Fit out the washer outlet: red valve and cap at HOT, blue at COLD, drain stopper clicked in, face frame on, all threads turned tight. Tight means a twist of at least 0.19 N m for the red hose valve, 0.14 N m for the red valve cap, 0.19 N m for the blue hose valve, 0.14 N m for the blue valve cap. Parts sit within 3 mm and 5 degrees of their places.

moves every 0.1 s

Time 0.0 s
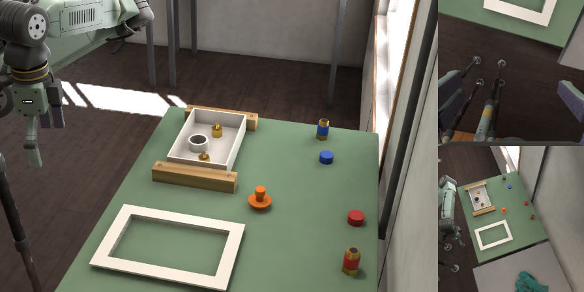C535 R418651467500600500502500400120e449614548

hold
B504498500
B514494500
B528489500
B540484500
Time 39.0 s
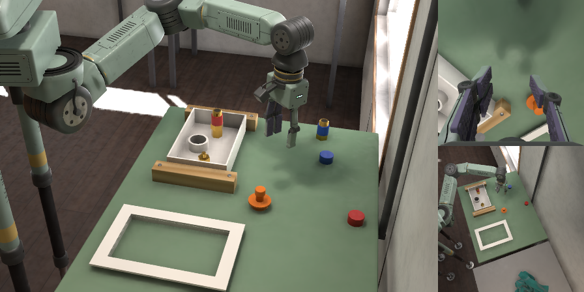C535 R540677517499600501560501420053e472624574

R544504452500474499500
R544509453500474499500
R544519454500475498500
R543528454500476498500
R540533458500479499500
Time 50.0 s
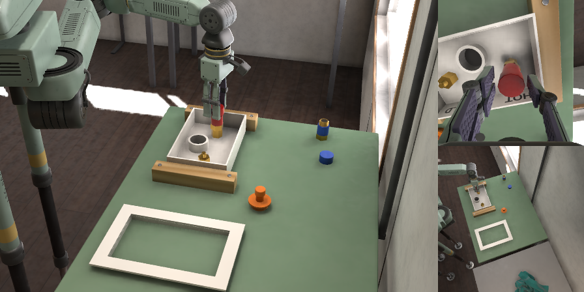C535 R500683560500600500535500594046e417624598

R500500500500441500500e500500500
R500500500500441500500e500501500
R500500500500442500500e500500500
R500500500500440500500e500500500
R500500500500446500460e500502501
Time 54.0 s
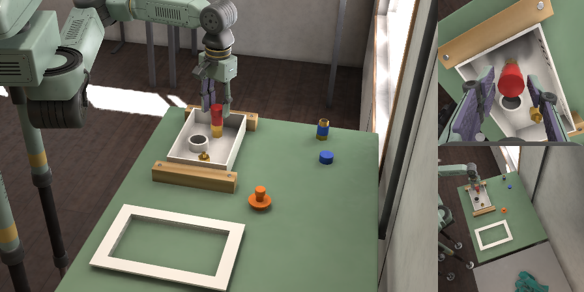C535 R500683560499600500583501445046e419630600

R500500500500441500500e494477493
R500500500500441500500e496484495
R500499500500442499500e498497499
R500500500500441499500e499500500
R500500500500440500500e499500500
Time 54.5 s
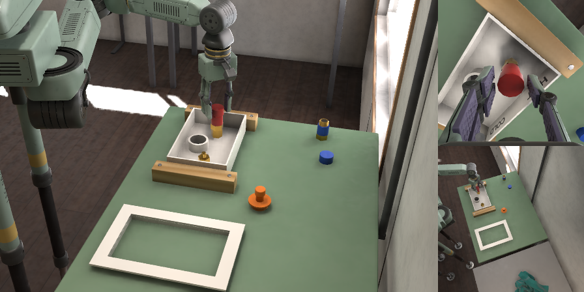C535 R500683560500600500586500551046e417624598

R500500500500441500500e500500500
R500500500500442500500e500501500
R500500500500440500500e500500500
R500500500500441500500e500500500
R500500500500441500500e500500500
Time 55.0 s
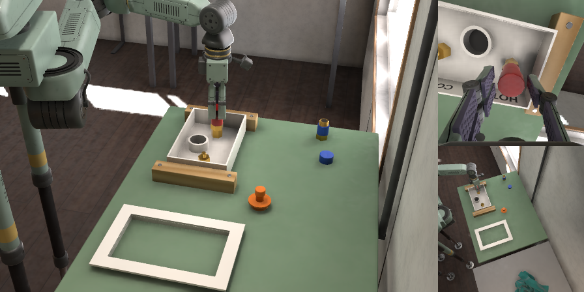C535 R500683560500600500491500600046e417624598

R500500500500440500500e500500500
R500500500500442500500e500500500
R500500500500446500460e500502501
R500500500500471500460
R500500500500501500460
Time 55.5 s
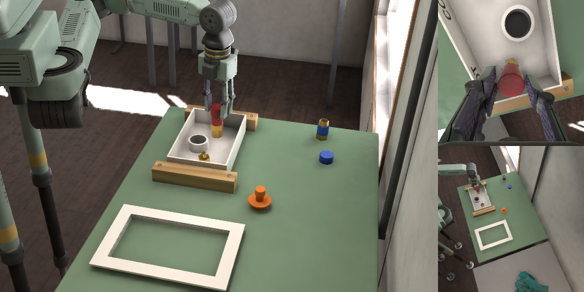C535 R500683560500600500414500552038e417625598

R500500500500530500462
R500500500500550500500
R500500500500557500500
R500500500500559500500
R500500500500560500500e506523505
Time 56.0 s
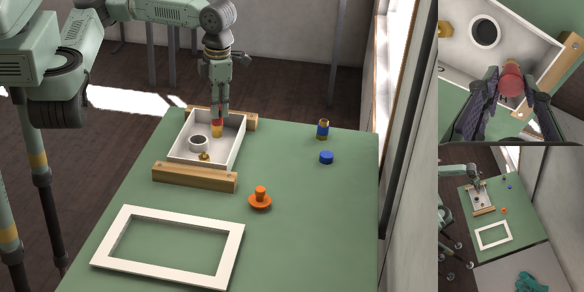C535 R500683560500600500483500599034e419633600

R500500500500559500500e503511502
R500500500500560500500e501502500
R500500500500558500500
R500500500500558500500e499498500
R500500500500559500500
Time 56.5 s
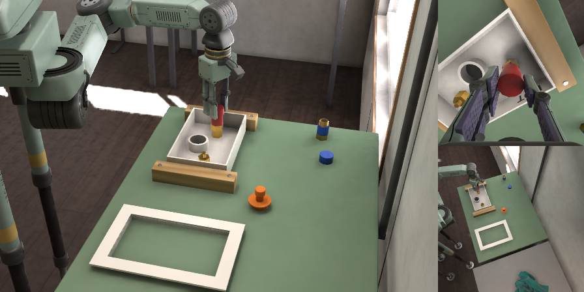C535 R500683560500600500582500558034e420637601

R500500500500559500500e500496499
R500500500500559500500e499495499
R500500500500560500500
R500500500500558500500e500500500
R500500500500559500500
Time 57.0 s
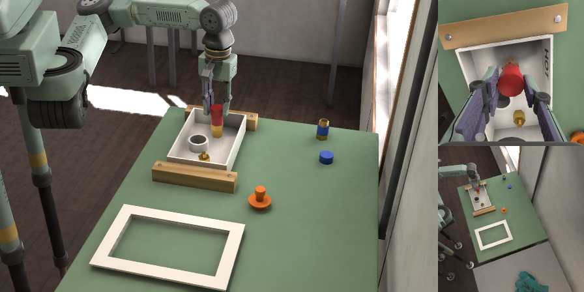C535 R500684560500600500588500452034e420637601

R500500500500560500500e499498500
R500500500500558500500e499495499
R500500500500558500500
R500500500500560500500
R500500500500556500500
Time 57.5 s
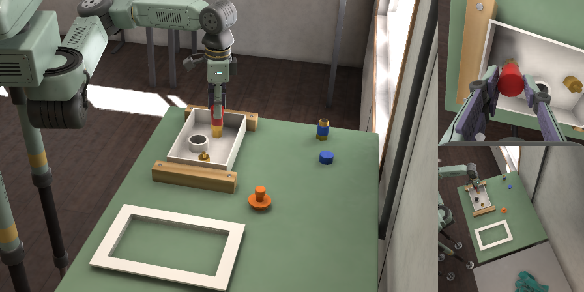C535 R500684560500600500494500400034e421640602

R500500500500534500500
hold
hold
hold
R500500500500495500512
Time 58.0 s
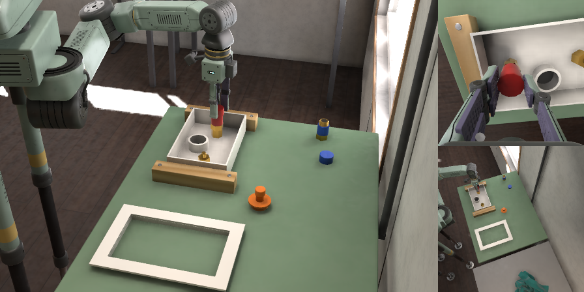C535 R500684560500600500464500407034e422643602

R500500500500487500500
R500500500500468500500
R500500500500450500500e494483498
R500500500500443500500
R500500500500441500500
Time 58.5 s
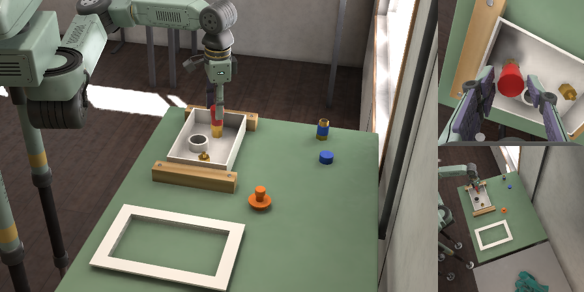C535 R500684560500600500520500402046e420636601

R500500500500440500500
R500500500500441500500
R500500500500441500500
R500499500500442500500e495477493
R500499500500442500500e497489497
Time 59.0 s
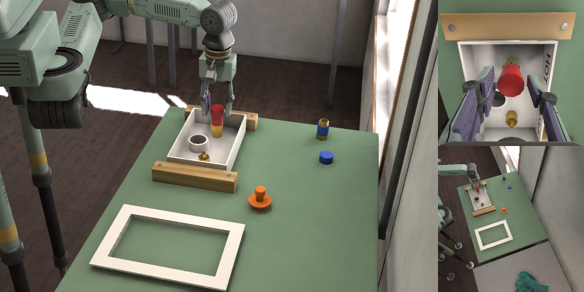C535 R500684560499600500599501486046e418625598

R500500500500440499500e498496499
R500501500500441500500e499497499
R500500500500441500500e499498499
R500500500500440500500e499500500
R500500501500441500500e498501501
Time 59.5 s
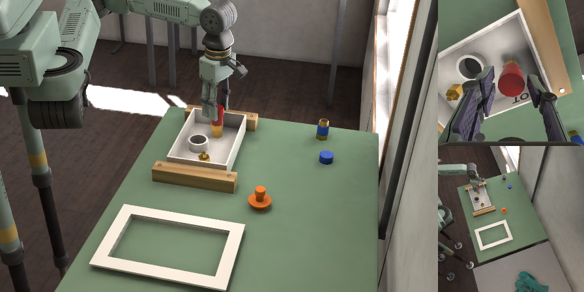C535 R500684560500600500554500584046e418624598

R500500500500442500500e500500500
R500500500500441500500e500500500
R500500500500441500500e500500500
R500500500500441500500e500500500
R500500500500441500500e500500500
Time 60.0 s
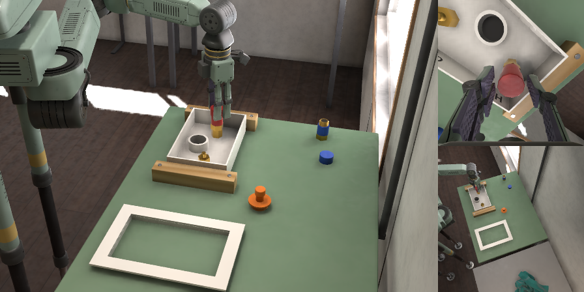C535 R500684560500600500448500585046e417624598

R500500500500447500460e500501500
R500500500500472500460
R500500500500500500460e502507502
R500500500500529500461
R500500500500550500500
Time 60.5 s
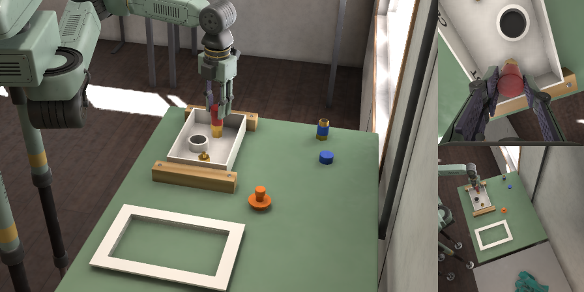C535 R500684561500600500420500560034e418627599

R500500500500558500500
R500500500500559500500
R500500499500558500500
R500500499500559500500
R500500499500559500500e502502500
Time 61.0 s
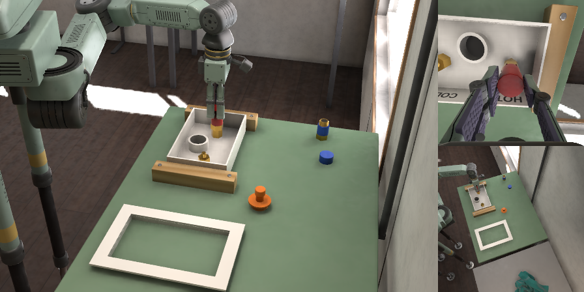C535 R500684561500600500528500596034e420637601

R500500500500559500500
R500500500500559500500e499498500
R500500500500558500500e500496499
R500500500500559500500
R500500500500558500500e499499500
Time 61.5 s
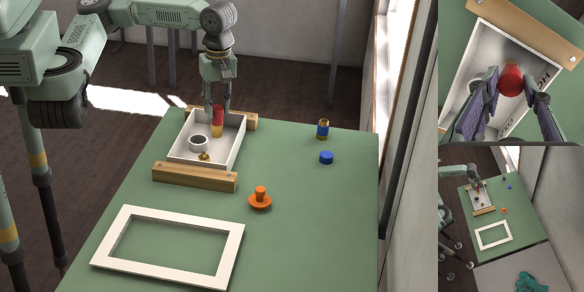C535 R500684560500600500599500516034e421638601

R500500500500559500500
R500500500500558500500e499495499
R500500500500559500500e499496499
R500500500500558500500e501501500
R500500500500560500500e500500500
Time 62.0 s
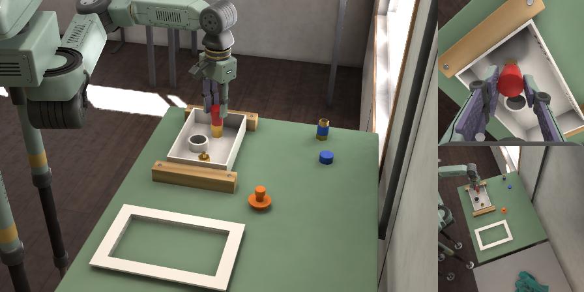C535 R500684560500600500558500419034e421637601

R500500500500560500500
R500500500500560500500e502511502
R500500500500555500500
R501500500500536500500
hold
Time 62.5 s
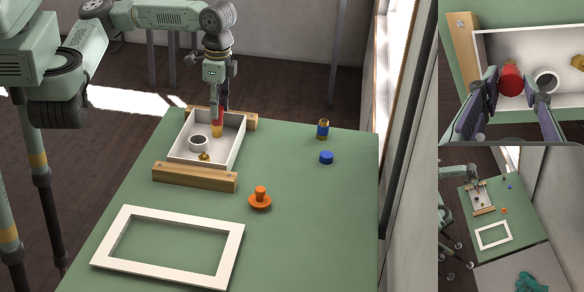C535 R500684560500600499467499406034e421641602

hold
hold
R500500500501502500514
hold
hold
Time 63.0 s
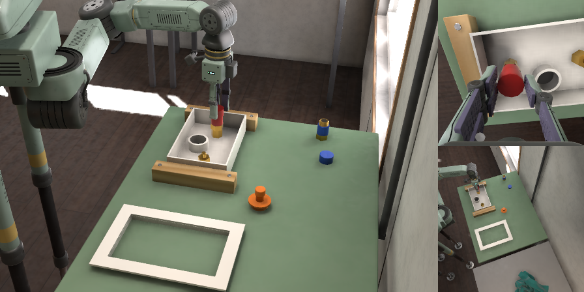C535 R500684560500600500464500407041e422641602

hold
hold
hold
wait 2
R500492500500491500500
R502484500500480500510
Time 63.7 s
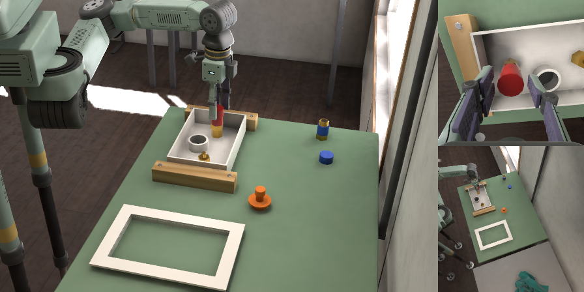C535 R500683560500600500469500405048e422640602

R509480500500467500500
R520481501500457500500
R534488501500453500500
R547496501500452500500
R556500500500452500500
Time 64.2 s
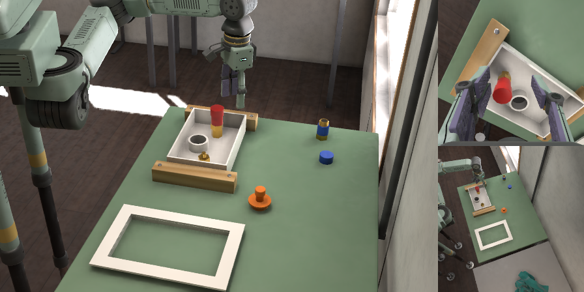C535 R514675561499600500545500411058e433629597

R561501500500451499500
R563501501501451499500
R562503501501451499500
R562509501501451499500
R562516501501451499500
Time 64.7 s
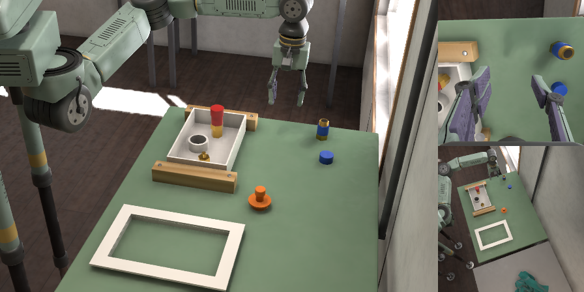C535 R548677561498600500599502483058e462625583

R556522501501452498500
R548525501501454498500
R534521501501464499500
R521514500501476499500
R510507500501487499500
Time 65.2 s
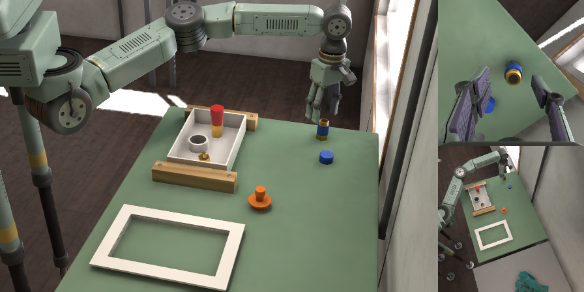C535 R570687561499600499584501554058e481632568

hold
R500501501
R500501501
R500501500500501499485
R499505499
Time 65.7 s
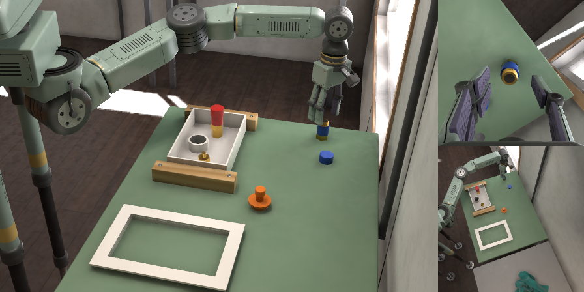C535 R571688561500600500582500557057e481633568

R499511499500500500500
R500519500
R500524500
R500520500
R500514500
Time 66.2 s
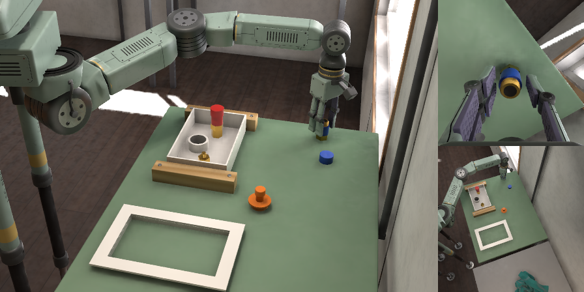C535 R571697561500600500582500557043e481637570

R499506500
hold
hold
R501500500500500500460
R501500500500500500460
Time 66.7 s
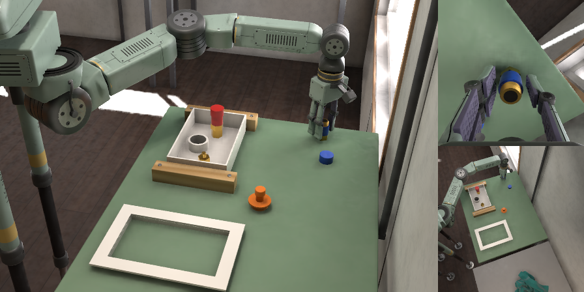C535 R571699561500600500582500557041e481638570

R500500500500500500460
hold
hold
hold
hold
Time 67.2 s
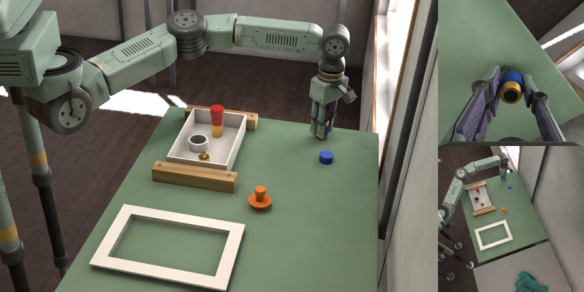C535 R571699561500600500582500557029e481638570

hold
R493492497500489500500
R484482493500477500500
R472468488500464499500
R461461483499454500500e467461517
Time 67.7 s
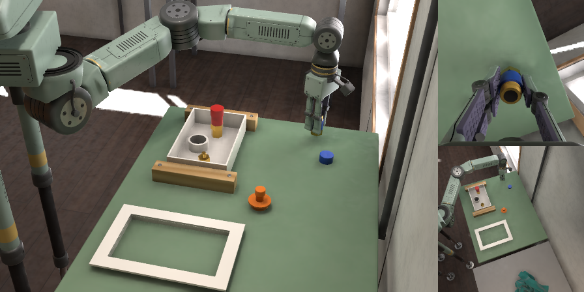C535 R564691558501600500560499580029e474631575

R451467479499449501500
R445478477499448501500
R446490477499450501500
R445496476499449501500e462475509
R447500477499451501500e467493514
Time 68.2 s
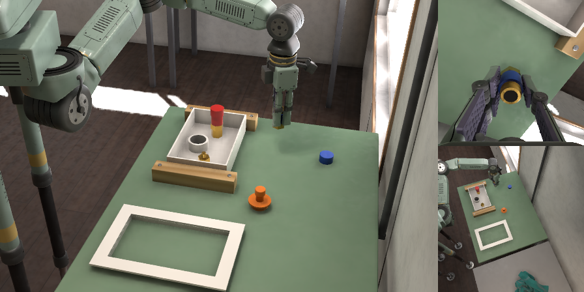C535 R536681546501600501469500595029e452611582

R447500477499450501500e469505518
R448500478499451501500e472508517
R447500477499451501500e474508515
R447500477499450501500e476510514
R450502479499449501500e480514513
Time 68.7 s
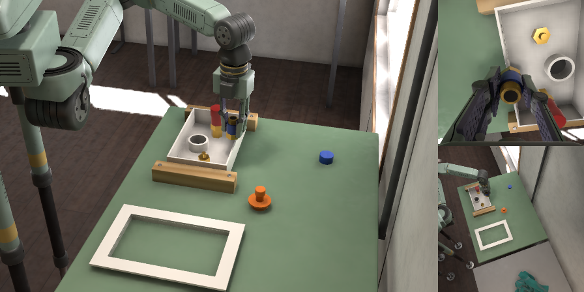C535 R507681534501600501405501531029e436614591

R457504482499451501500e484514511
R469507486499460501500e492516509
R481508491499473501500e497511506
R492505496499486501500e499504502
R498501499e500501500
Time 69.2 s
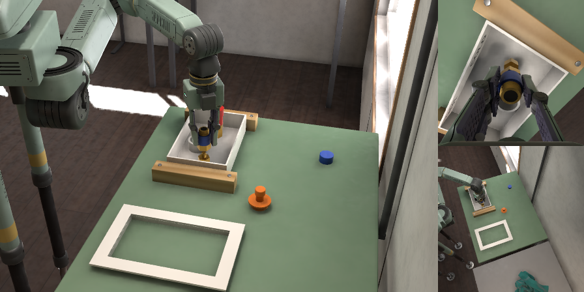C535 R492685527500600500405500469029e431620594

R500499500500499500500
hold
hold
R500505500500496500500
R500509500500492500500
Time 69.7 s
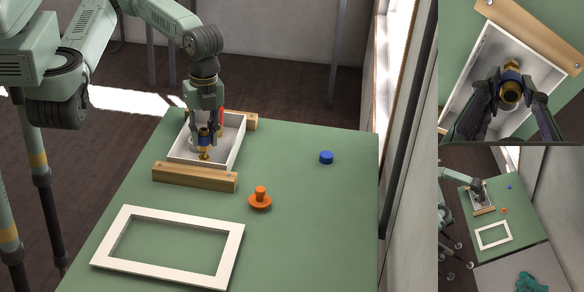C535 R492685527500600500406500466029e431620594

R500508500500492500500
R500506500500495500500
R500505500500498500500
R500505500
R500504500
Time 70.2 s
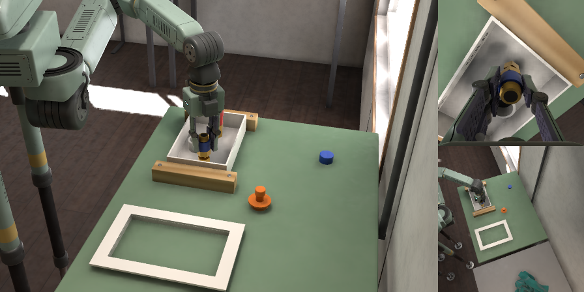C535 R492689527500600500409500458029e432620594

R500503500500502500500
R500503500500513500500
R500503500500528500500
R500503501500543500500
R500502501500553500500e506527508
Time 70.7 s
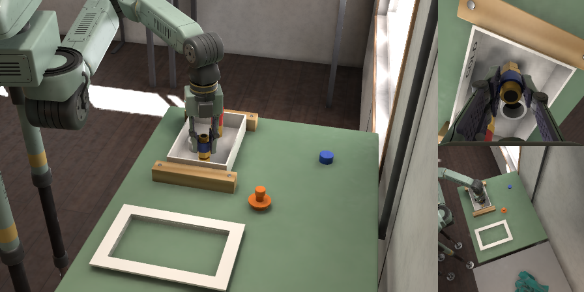C535 R492689527500600500400500495029e433624596

R500502501500559500500
R501502500500559500500
R501502500500559500500
R501502500500558500500
R501502501500558500500
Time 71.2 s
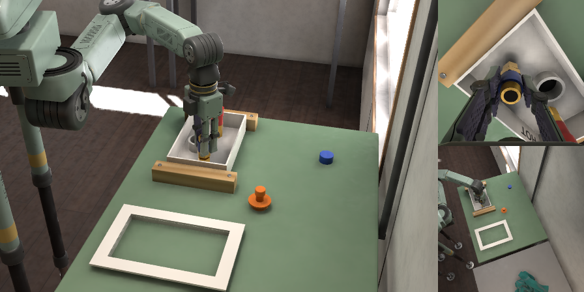C535 R492690527500600500451500587029e437637598

R501502501500559500500
R501502500500559500500e502508501
R501502500500560500500
R501502500500559500500e499501501
R501502500500560500500e499498500
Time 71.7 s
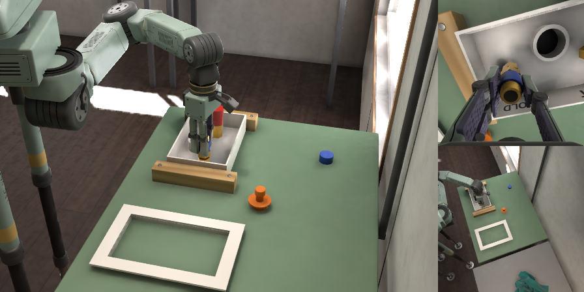C535 R492690527500600500556500583029e438642599

R501502500500560500500
R501502500500559500500e500500500
R500502500500560500500
R500502500500559500500e499496499
R500502500500559500500e499499500
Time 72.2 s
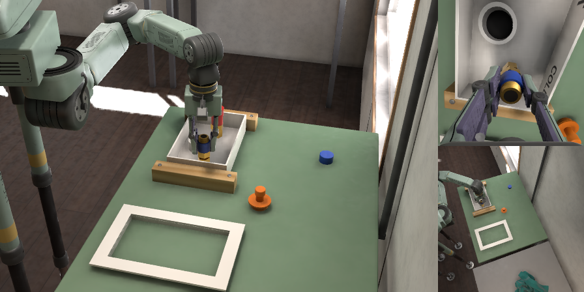C535 R492690527500600500599500487029e438642599

R500501500500560500500e501503500
R500501500500560500500e500500500
R500501500500560500500e501502500
R500501500500558500500e500497499
R500501500500560500500e500500500
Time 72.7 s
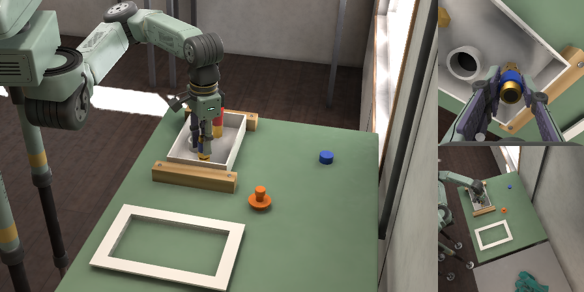C535 R492690527500600500531500405029e438642599

R500501500500559500500e501502500
R500501500500558500500e500499500
R500501500500553500500
R500501500500545500500
R500501500500527500500
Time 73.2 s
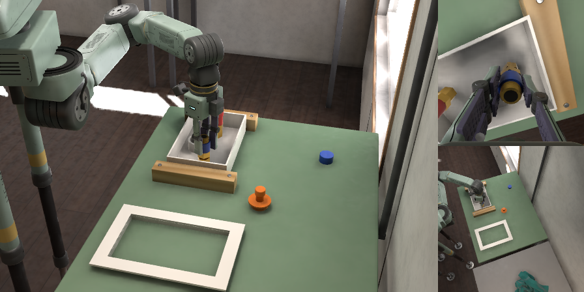C535 R492690527500600500435500424029e439645599

hold
hold
hold
R500501500500495500511
R500500500500487500500
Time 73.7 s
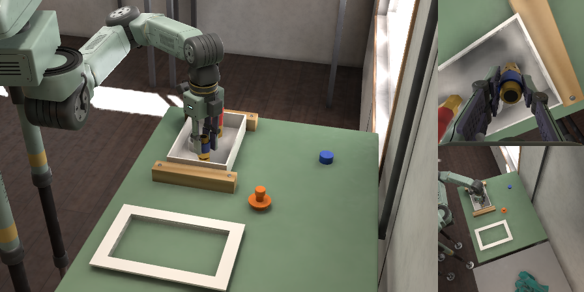C535 R492690527500600500431500428030e439645599

R500500500500468500500
R500500500500450500500e493479499
R500500500500443500500
R500500500500442500500
R500500500500441500500
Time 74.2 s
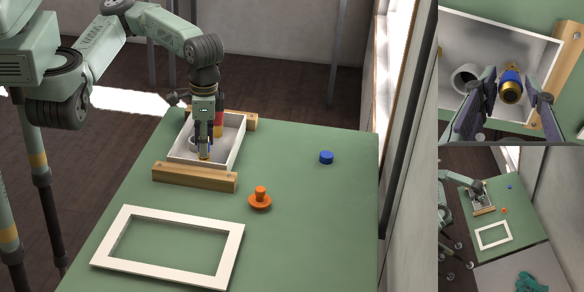C535 R492690527500600500501500400040e436636598

R500500501500442500500
R500500500500442500500
R500500500500443500500
R500499500500442500500e495487497
R500499500500442500500e497492498
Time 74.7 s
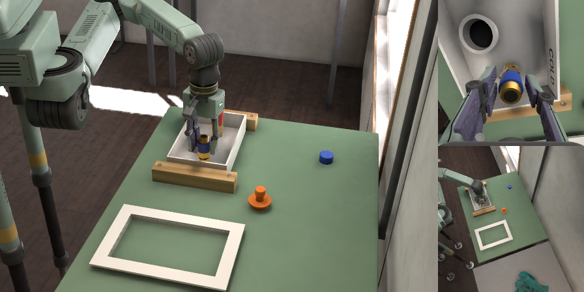C535 R492690527500600500590500457040e433625596

R500500500500442500500e499499500
R500500500500442499500e499499500
R500500500500441499500e501505501
R500500500500442500500
R500501500500441500500e501501500
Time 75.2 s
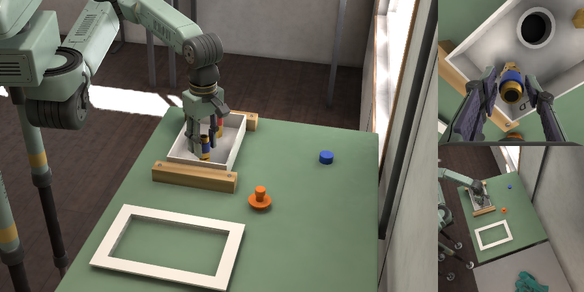C535 R492690527500600500570500571040e432623596

R500500500500442500500e501504501
R500500500500441500500e501503501
R500500500500441500500e500498499
R500500500500442500500e500500500
R500500500500442500500e500499500
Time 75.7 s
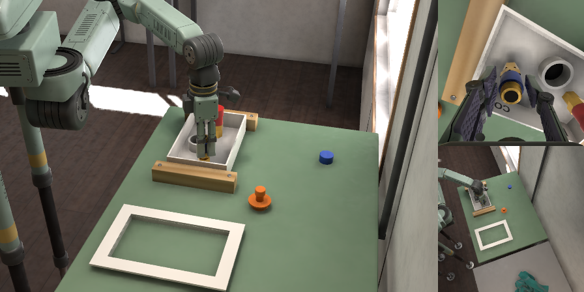C535 R492690527500600500466500594040e433624596

R501500500500442500500e500499500
R500500500500446500460e500500500
R500500500500471500500
R500500500500500500500e502507502
R500500500500530500500e505518505
